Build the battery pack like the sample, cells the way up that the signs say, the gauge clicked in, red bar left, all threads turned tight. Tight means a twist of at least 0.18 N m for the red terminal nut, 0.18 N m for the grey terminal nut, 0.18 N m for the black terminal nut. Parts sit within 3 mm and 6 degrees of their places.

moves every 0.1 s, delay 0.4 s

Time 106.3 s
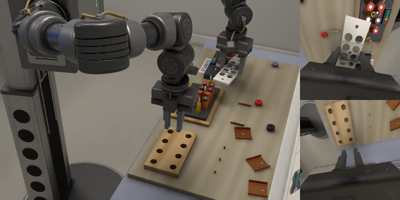C537 R514695476500600500593500463023e476607433 L566710569500600500415500553058e538621619

L490513493
L496510498
L500506500
L500505500
hold
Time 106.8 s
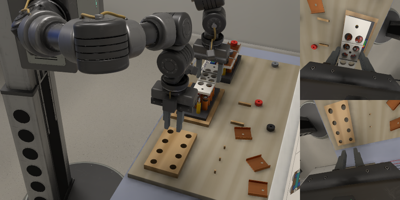C537 R514695476500600500593500463023e476606433 L547709554500600500407500538058e535617610

hold
hold
L499502500
L498504500
L498506500
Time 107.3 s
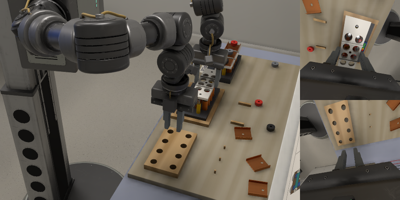C537 R514695476500600500593500463023e476606433 L546713553499600500407499537058e536620609

L499506500
L500511500
L500515500
L500515500
L500510500
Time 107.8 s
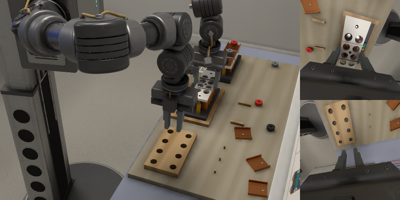C537 R514695476500600500593500463023e476606433 L545714553499600500407499537058e536621609

L500505500
hold
hold
L499502500500500500500
hold
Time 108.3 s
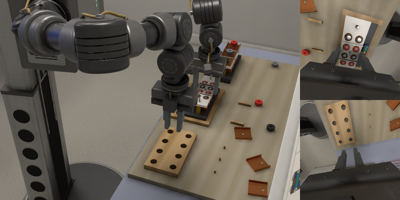C537 R514695476500600500593500463023e476606433 L545720553499600500407499537058e536625608

hold
L499495500
L500487500
L500482500
L500482500
L499488500
L500493500
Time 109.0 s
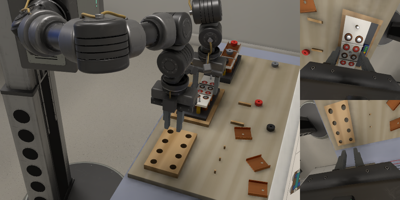C537 R514695476500600500593500463023e476606433 L545719553500600500407500538058e536625608

L500497501
hold
L500498500
L500499500
hold
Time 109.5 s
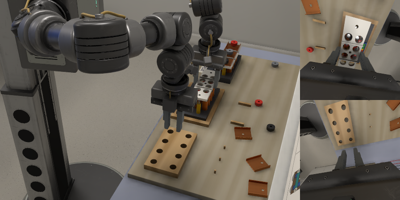C537 R514695476500600500593500463023e476606433 L545713553500600500407500538058e536621609

hold
L500502501
L500504501
L500506501
L500507500
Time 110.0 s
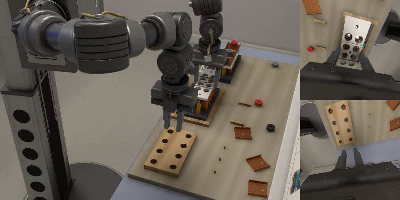C537 R514695476500600500593500463023e476606433 L545712553500600500407500537058e536620609

L500511500
L500515500
L500514500e500507497
L500510500
hold
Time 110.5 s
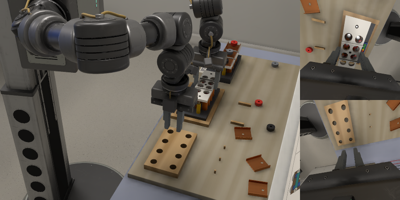C537 R514695476500600500593500463023e476606433 L545715553499600500407499537058e536622609

L499501500
hold
hold
hold
R511505501500505500540 L499501500500501500510
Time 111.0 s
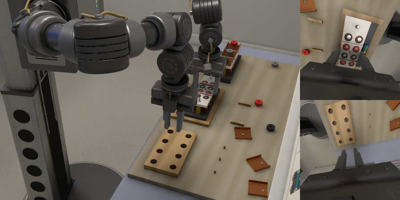C537 R514695476500600500593500463023e476606433 L546720553500600500407500537058e536625608

R525512503500509500540 L499499500500501500505
R542520505500515500540e530509520 L500489500
R553525506500519500540 L501477501
R560528507499522500500 L501467508
R561530508499523499500 L499464519
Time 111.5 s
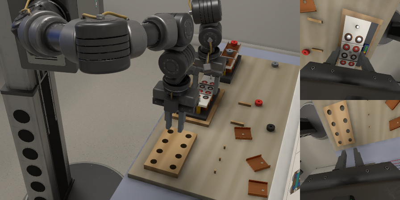C537 R517696476500600500591500459023e477607433 L545720553500600500407500538063e536625608

R561530508500523499500 L497470538
R562530507500523499500 L496479555e504480556
R563530507500523499500 L495486567e503486566
R562529508499523499500 L495490570e499488568
R555527507499521499500 L495492570e495492568
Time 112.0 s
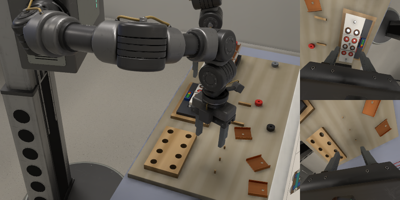C537 R543709479499600500573501432064e495614446 L545707557500600500408500538063e536617612

R547524505499517499500 L495492568e490492566
R532520503499511499500 L494492567e486495566
R518516502500506499500 L494492568e481495565
R507510501 L494492569e476496566
R502505500500501499500 L494491568e471493562
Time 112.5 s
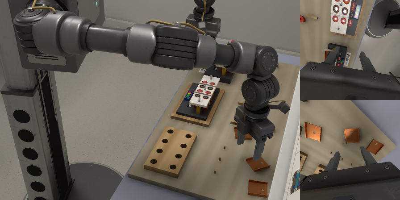C537 R571723482499600500543501410064e513630470 L543701589500600500408500538063e536610642

L495492560e470490552
L496494552e472493543
L497496538e479498531
L498497526e486501520
L499498513e493499509
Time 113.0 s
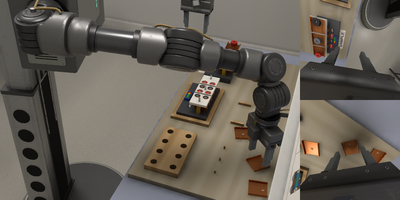C537 R578729482499600500536501407064e518641486 L541697622500600500408500538063e527607674

R500500499
hold
hold
hold
R500507500
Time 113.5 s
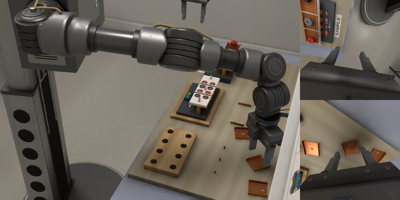C537 R578729482500600500536500407064e518640485 L540695637500600500408500538063e517606689

R500513499
R500516499
R500513499500500500482
R500508500
hold
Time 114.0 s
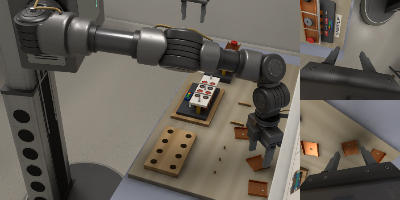C537 R578730482500600500536500407064e518641486 L540695636500600500408500538063e517606689

hold
hold
R500500500500500500494
hold
hold
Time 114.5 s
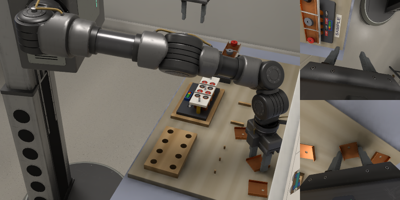C537 R578735482499600500536500407049e518645488 L540695636500600500408500538063e517606689

R497490506500499500500
R494480514500496500500
R489474531500491500500
R483477548500486500500
R479479560500484500500
R479480563500483500500
R479481563500482500500
R478482563501482501500
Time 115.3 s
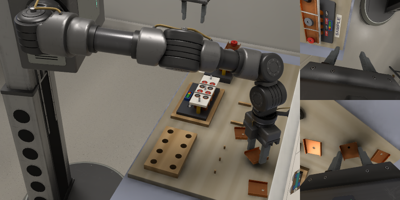C537 R576729487500600500541500409049e517639483 L540695636500600500408500538063e517606689

R478482563501482501500
R478482563500482501500
R478482563500482500500
R478482563500483500500e500482538
R479482562501483500500
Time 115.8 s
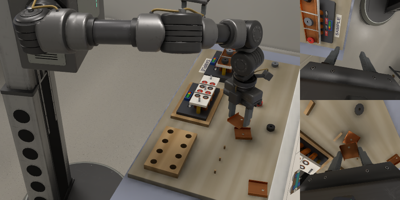C537 R566719517500600500565500424049e518628487 L540695636500600500408500538063e517606689

R479483560500483500500
R482489553500485500500
R485496543500488500500
R491504526501493501500
R496508512
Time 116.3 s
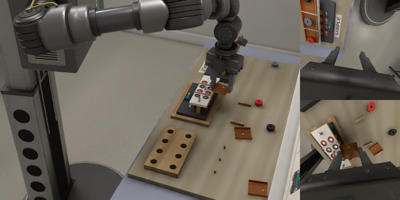C537 R556711548500600500585500447049e519620504 L540695636500600500408500538063e517606689

R499509502500499500500
R500507500
R500505500
R500504500
R500503500
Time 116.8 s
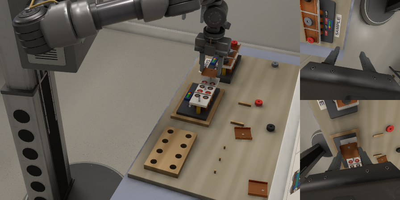C537 R550710566499600500593501462049e518619518 L540695636500600500408500538063e517606689

hold
hold
hold
R500500499
R501501499
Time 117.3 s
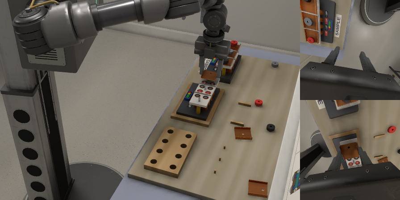C537 R550712566500600500593500463049e518621519 L540695636500600500408500538063e517606689

R501503499
R500505500
R500508501
R500510501
R500509500
R499506500
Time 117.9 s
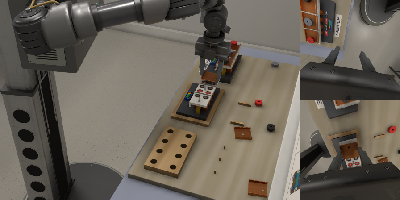C537 R551713566500600500593500463049e518622519 L540695636500600500408500538063e517606689

R500503500
hold
hold
hold
R500500500500500500510
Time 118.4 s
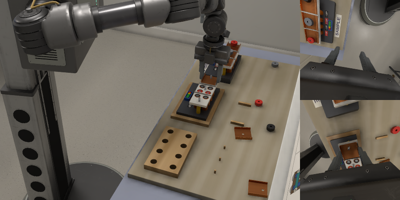C537 R551717566500600500593500463049e518624519 L540695636500600500408500538063e517606689

R500500500500500500506
hold
hold
hold
hold
R500493499
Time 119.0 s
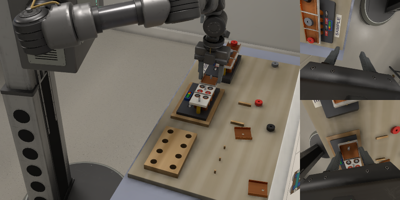C537 R551717566500600500593500463059e518625519 L540695636500600500408500538063e517606689

R500482498500501500500
R504477491500507500460
R509482479500515500460
R516494464500526500460
R522507451500535500500
R525517443500541500500
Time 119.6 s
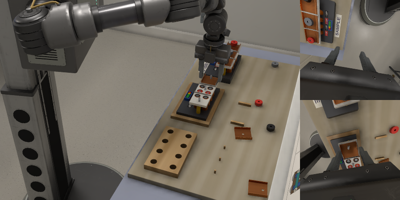C537 R551715566500600500593500462055e518623519 L540695636500600500408500538063e517606689

R527520439500543500500e502515464
R526520439500543500463e501515469
R527519439500543499500e500517471
R524520444500540499500e499520478
R521521452500534500500e500521486
